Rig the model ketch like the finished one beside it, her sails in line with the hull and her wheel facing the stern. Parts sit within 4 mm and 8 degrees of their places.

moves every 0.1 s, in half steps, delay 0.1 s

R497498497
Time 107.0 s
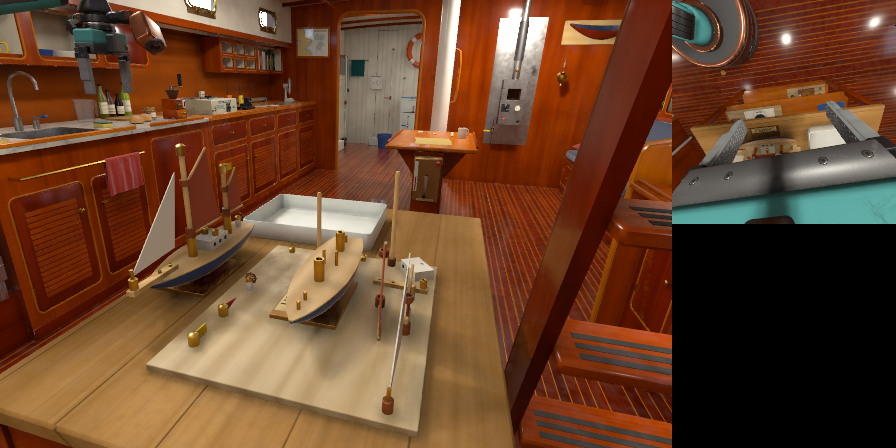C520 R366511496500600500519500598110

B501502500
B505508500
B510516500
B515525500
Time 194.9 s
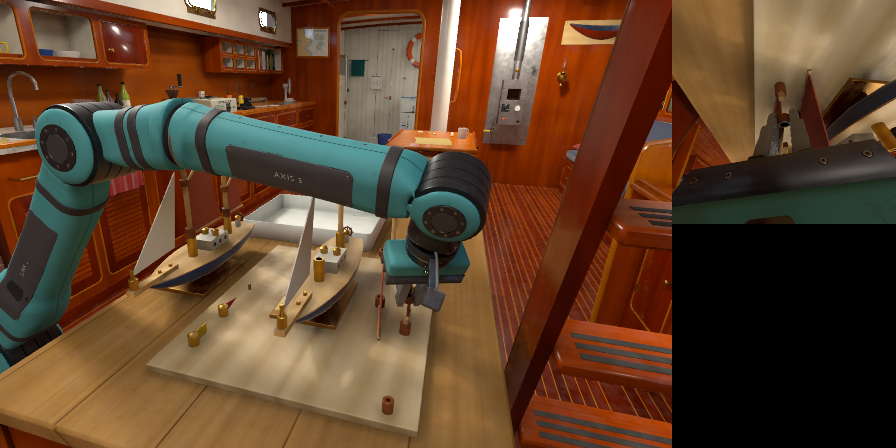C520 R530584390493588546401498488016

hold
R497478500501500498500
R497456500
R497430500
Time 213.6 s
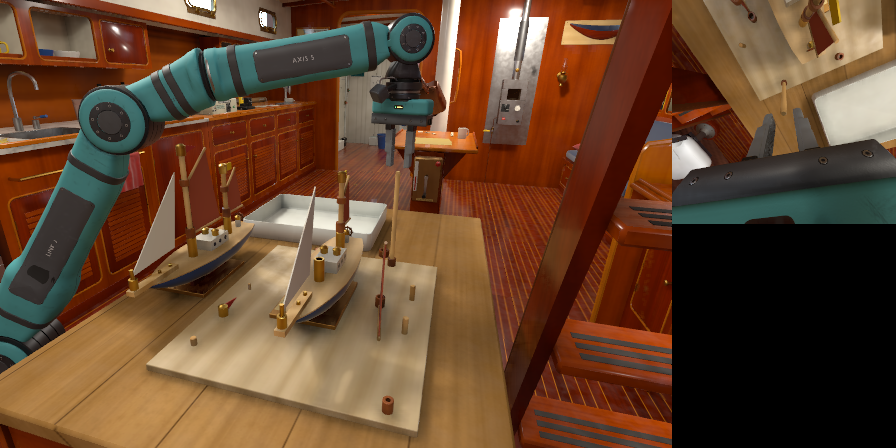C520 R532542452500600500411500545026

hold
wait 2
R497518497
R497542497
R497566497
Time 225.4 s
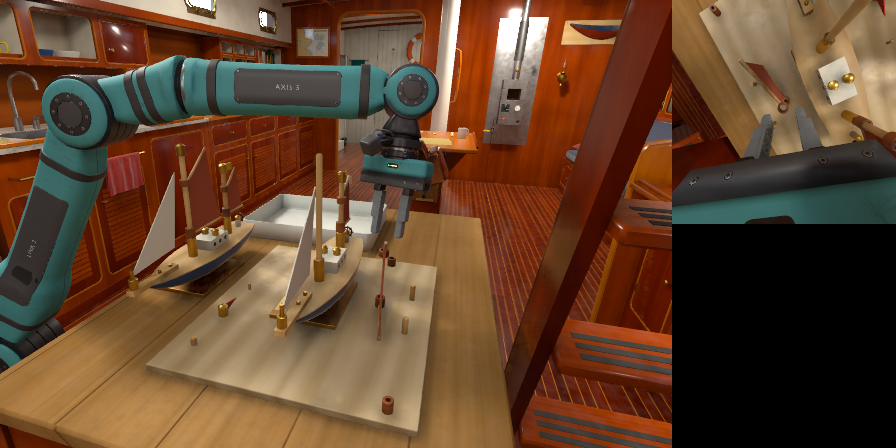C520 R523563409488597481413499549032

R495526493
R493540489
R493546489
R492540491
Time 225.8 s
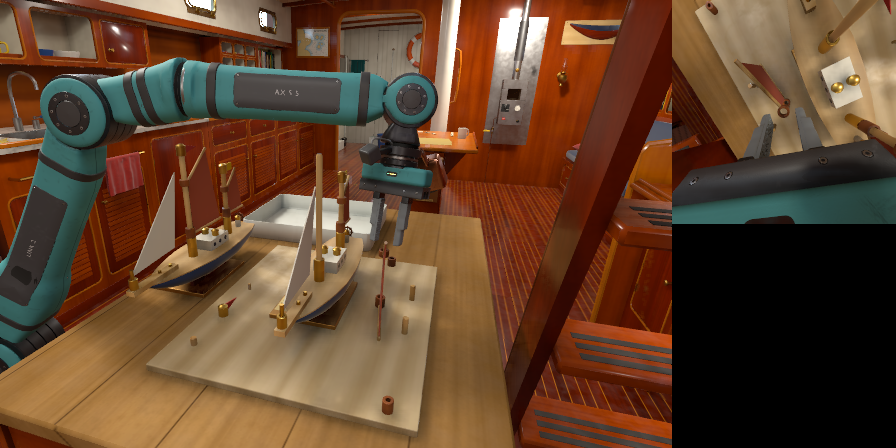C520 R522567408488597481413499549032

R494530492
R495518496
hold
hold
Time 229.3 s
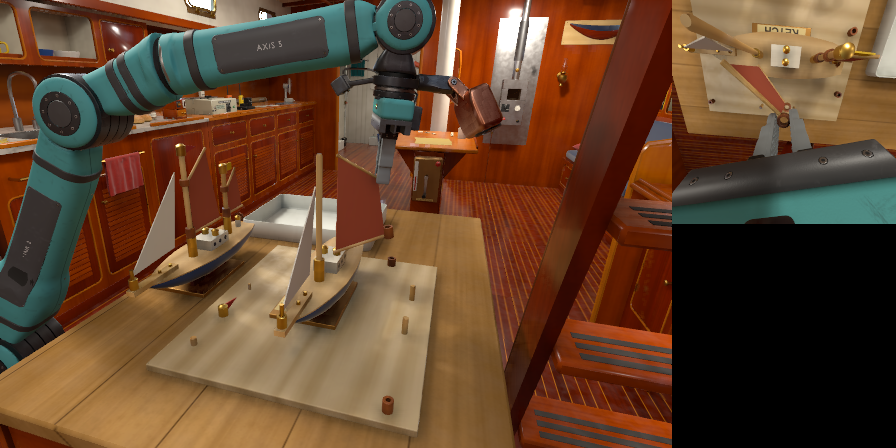C520 R519539411492600500501500600016

R488462505500550497500
R489464504500550497500
R489464504500552497500
R487464503498552499500
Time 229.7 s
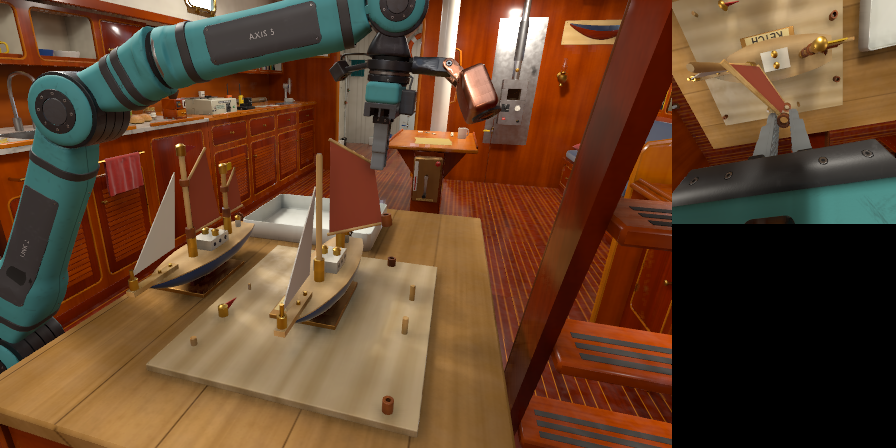C520 R518534412494600502528500596016

R486462501498552499500
R486462501500552500500
R486464501500552500500
R486464501500552500500
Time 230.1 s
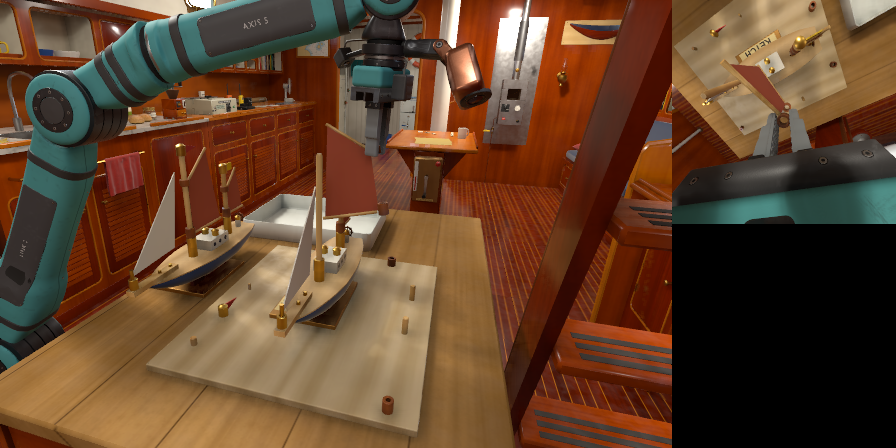C520 R516528412496600503554500584016

R484464500500552500500
R484464500502552501500
R483464499503552503500
R483464499503552503500
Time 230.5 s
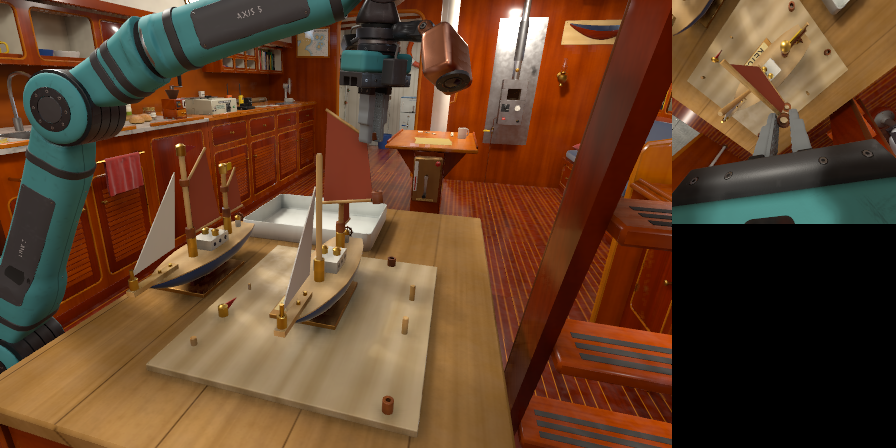C520 R514523412496600504576500565016

R483464499503552503500
R483464499503552503500
R483464499503550503500
R483464499504550501500
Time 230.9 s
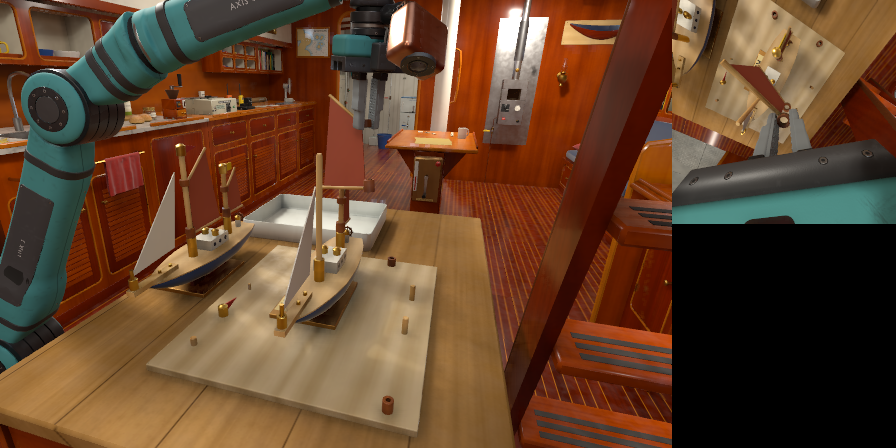C520 R512518412497600507591500541016

R481466498506550502500
R481466498507552501500
R483466496507552501500
R483466496507552501500
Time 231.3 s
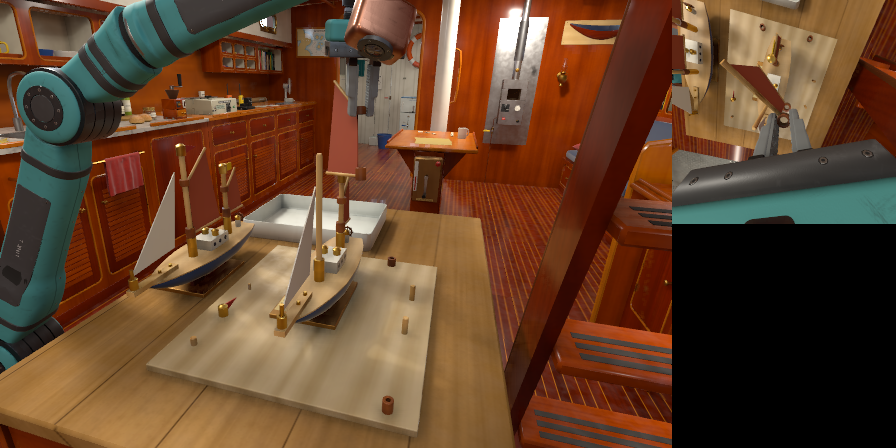C520 R509513412498599511599500515016

R481466495507552501500
R482466493510550500500
R481468492508550499500
R482468493510550498500
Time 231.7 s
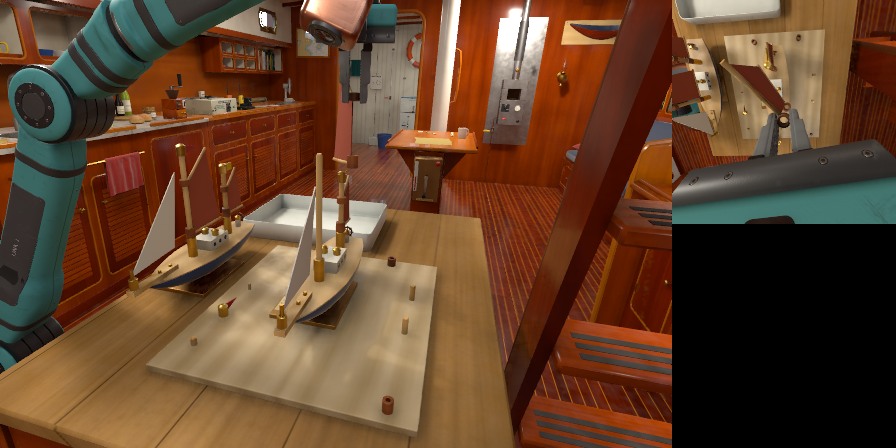C520 R507508411502599515599500487016

R482470493510552498500
R481468492510552498500
R480468489510550498500
R480468486508550496500
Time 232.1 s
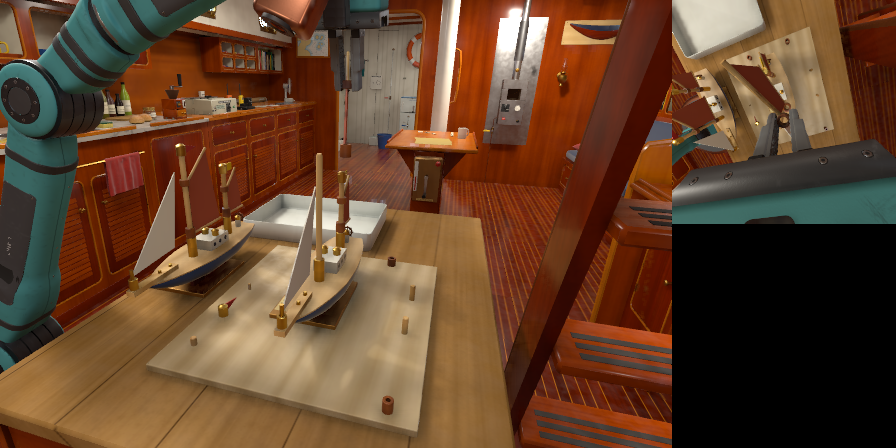C520 R504504409508598519591500460016

R471464479508542496500
R462460471505534497500
R452468461503522497500
R450486456501512498500
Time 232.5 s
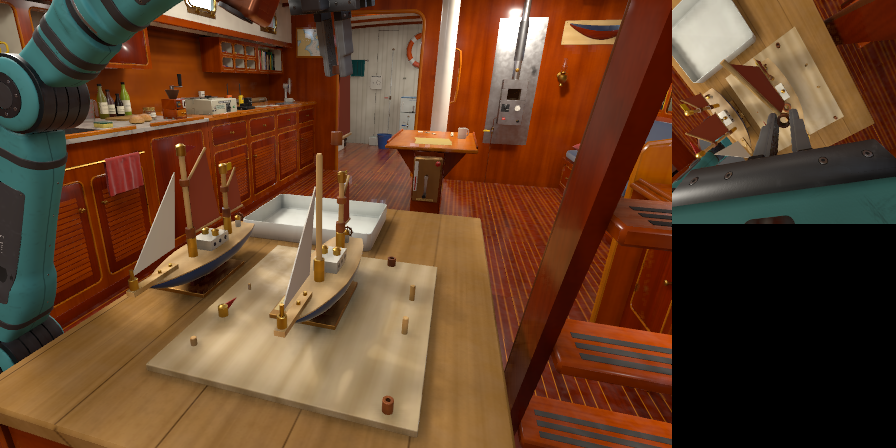C520 R500498406514597520580501440016

R461506465
R474516478
R488518490
hold
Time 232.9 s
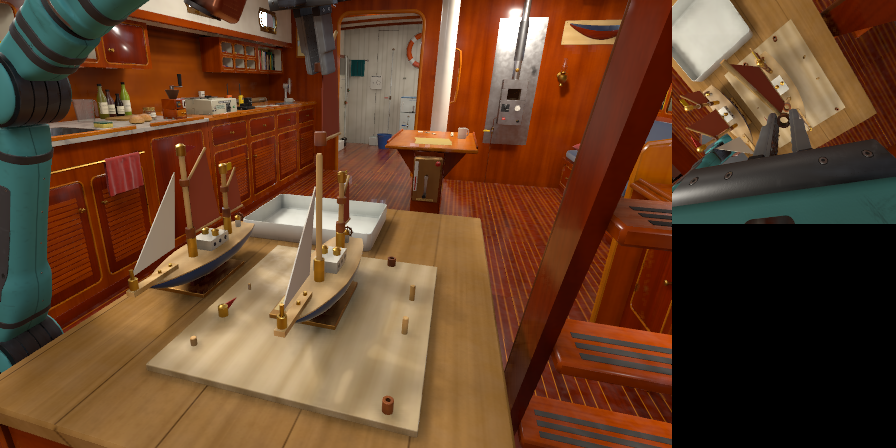C520 R495499401515597520578501437016

hold
hold
hold
R499502502
R496506502
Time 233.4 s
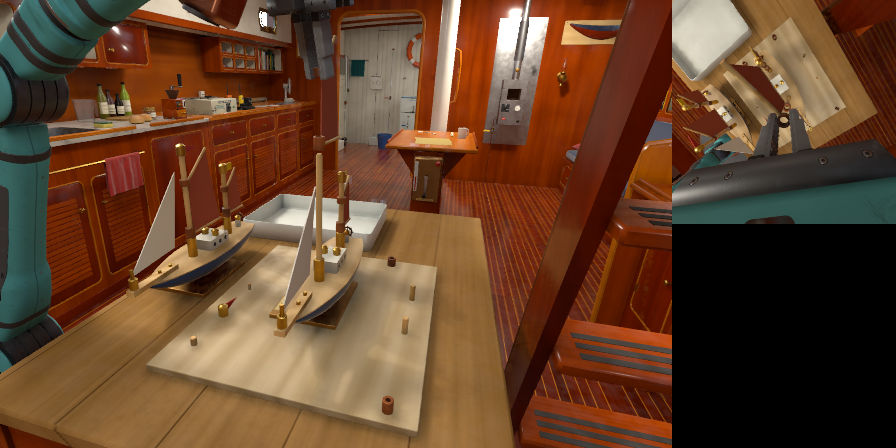C520 R494500400515597520578501437016

R496512502
R496516502
R497532500
R497550500501500498500
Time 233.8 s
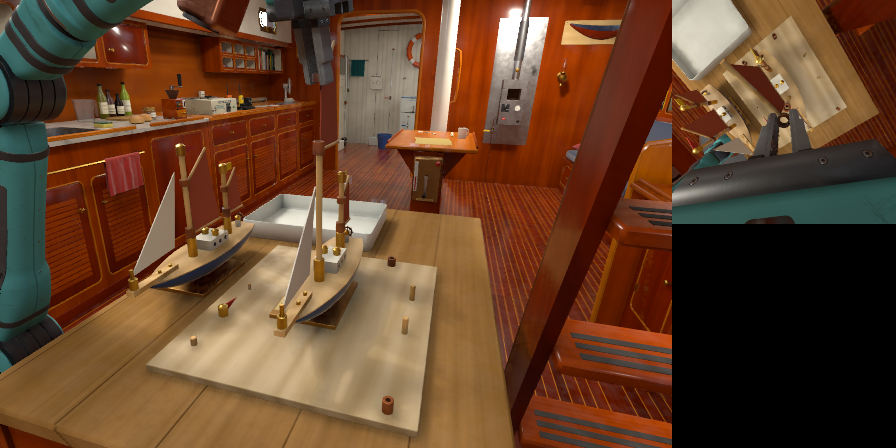C520 R494502400515597520578501437016

R497570500
R496582502
R496592502
R499596502
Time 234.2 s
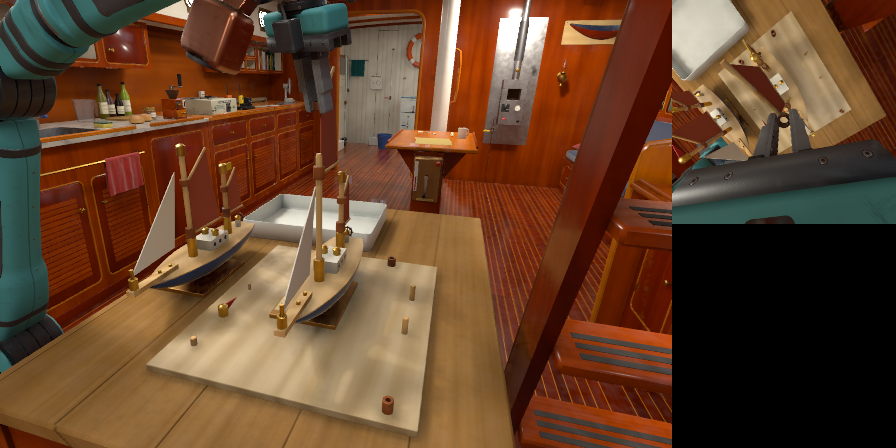C520 R494513400516597521578501437016

R497596500
R497596500
R497596500
R497592500
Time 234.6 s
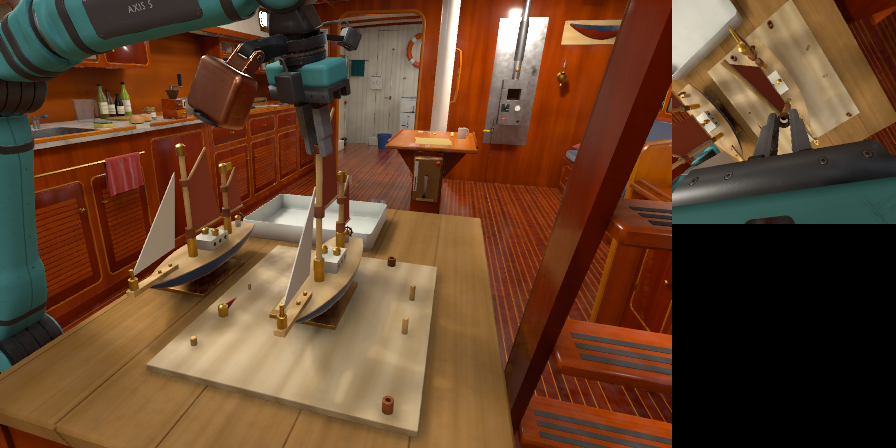C520 R494529400516597521578501437016

R496580502
R497568500
R499550502
R499536502
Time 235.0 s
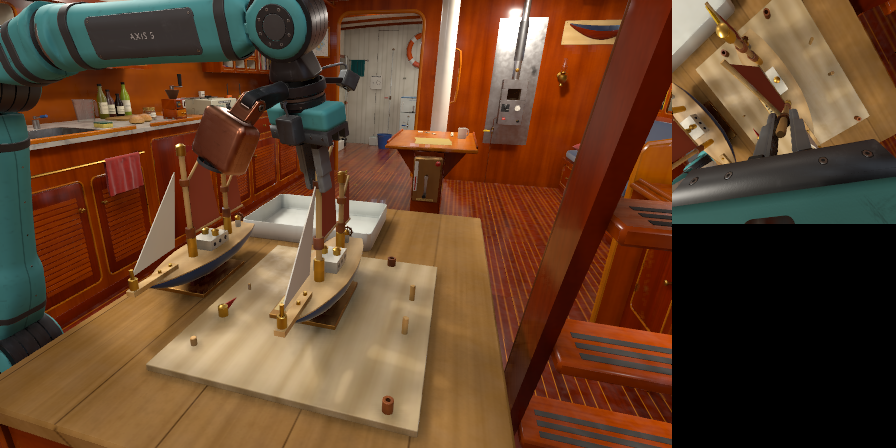C520 R494542400516597521578501437016

hold
hold
hold
hold
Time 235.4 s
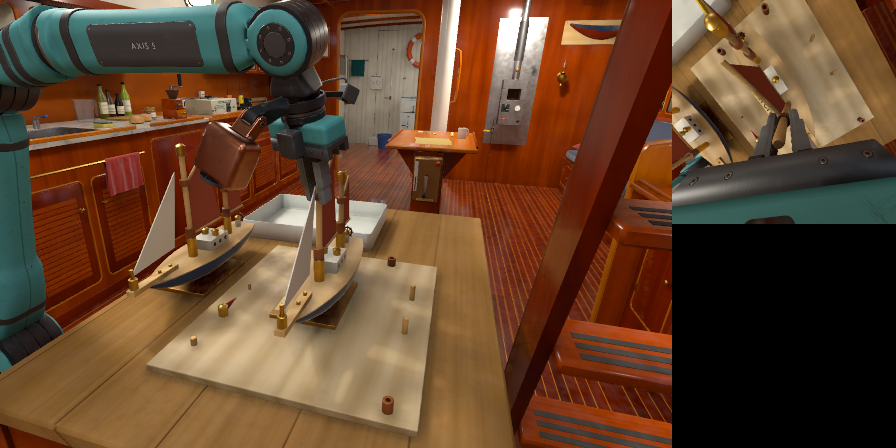C520 R494545401516597521578501437016

R497498500500500500516
hold
hold
hold
hold
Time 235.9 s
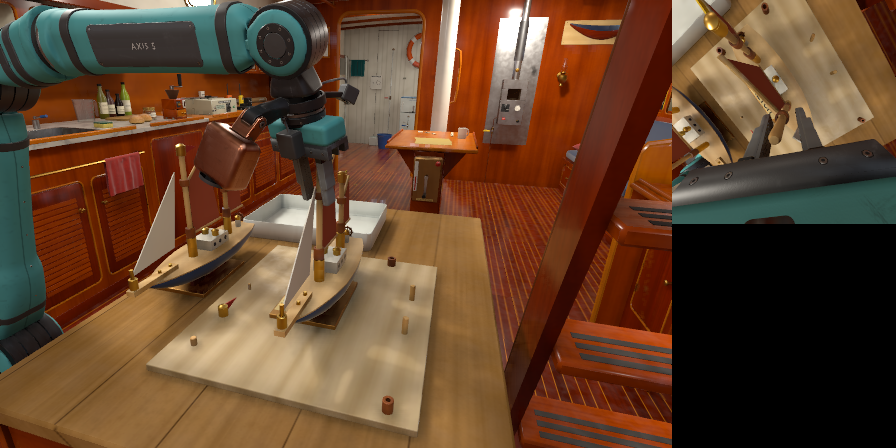C520 R494545400516597521578501437032

hold
R495476496
R492454491
R484424484
R475412480497498500497
R462426477496494502500
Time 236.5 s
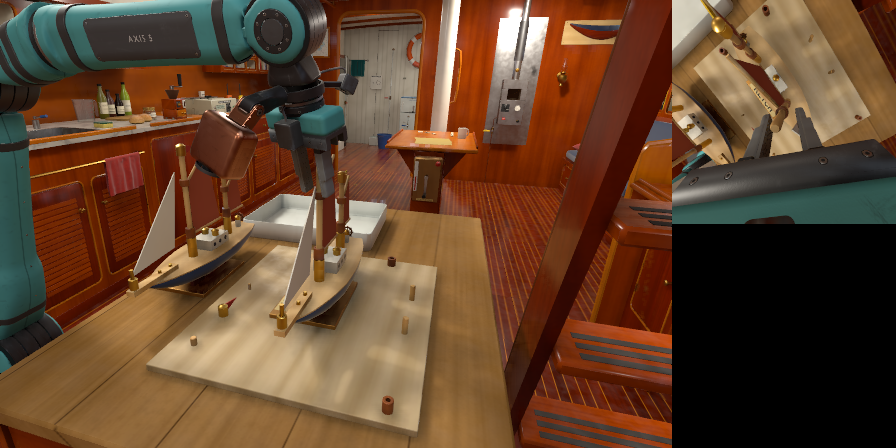C520 R493540399516597521578501437032

R449458476495492503500
R434510479493486505500
R422558485489484507500
R415596493488480508500
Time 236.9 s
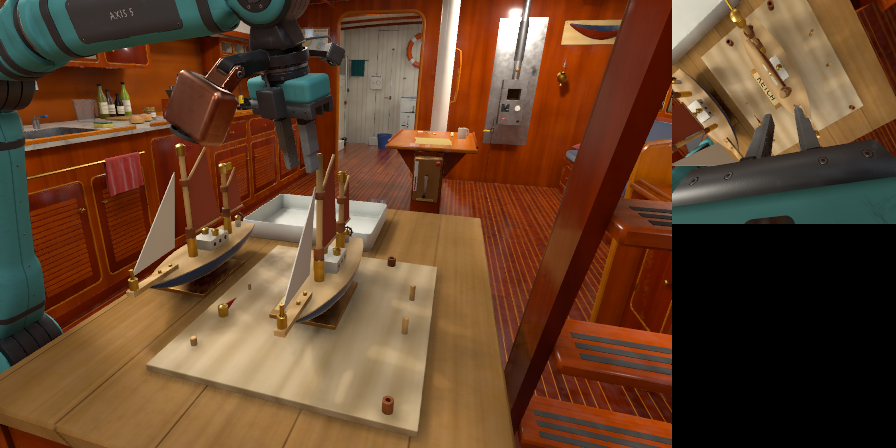C520 R487532396514597519580500440029

R416616498485478509500
R417626504485478509500
R420630506484478507500
R421632510484478507500
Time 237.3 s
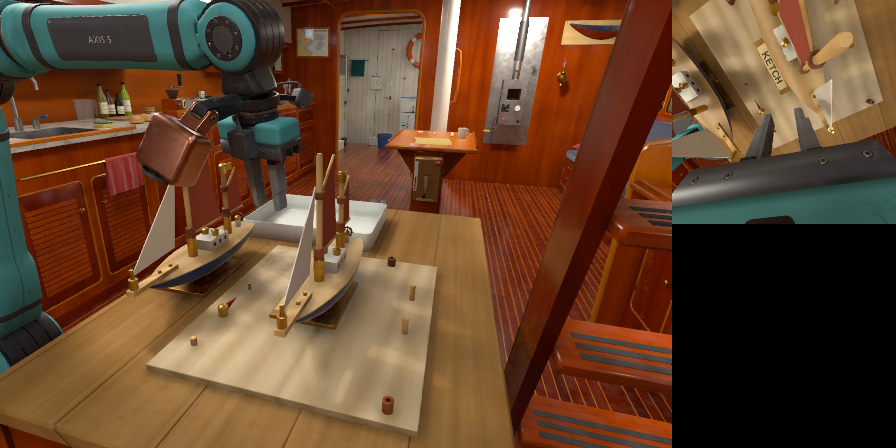C520 R474549395508599513586500450029

R423630512484478507500
R423630515484478507500
R428626516485478506500
R436614515488480505500
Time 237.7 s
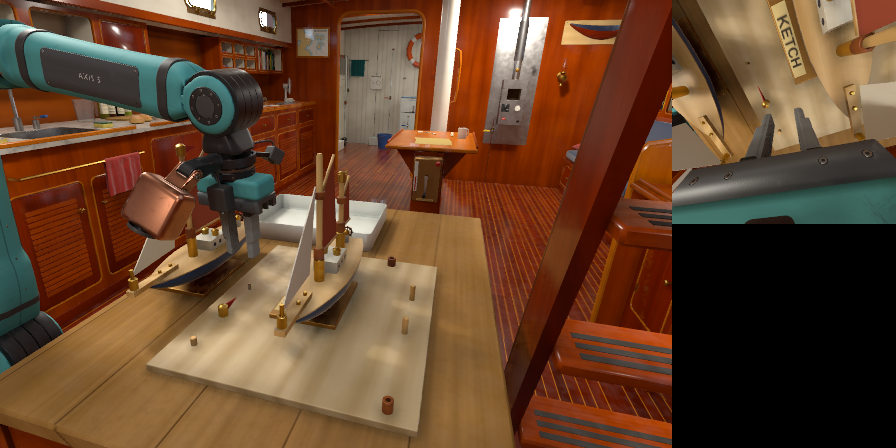C520 R462569396503600506592500460029

R447598514492484504500
R463574511496488502500
R475552508497490500500
R486528504
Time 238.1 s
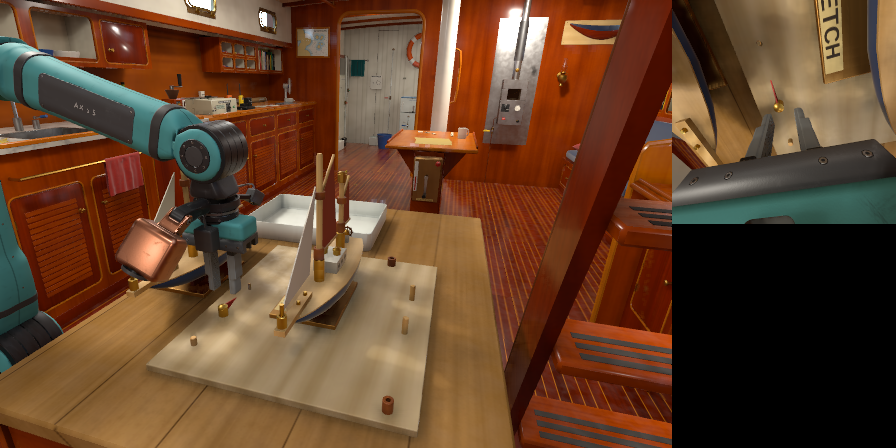C520 R454586399500600501595500469029

hold
hold
hold
R499498502
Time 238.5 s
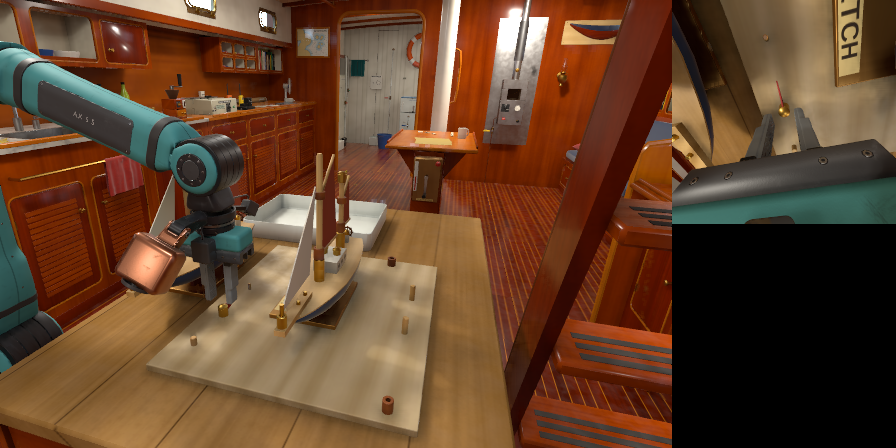C520 R452590399500600500596500472029

hold
R499500502
R499514502
R499530502
R499540502
R499538502
